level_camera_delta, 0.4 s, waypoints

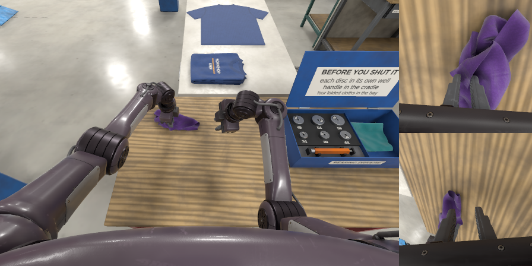R 73 586 435, -30 89 33, 8 37 -92, 30. L -135 701 524, 0 100 7, 12 -7 99, 15. Base. Head 0 56. Camera 748, 0 83 55, 100 0 0

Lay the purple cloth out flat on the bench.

R500500500 L500501499500500500494 B500500500
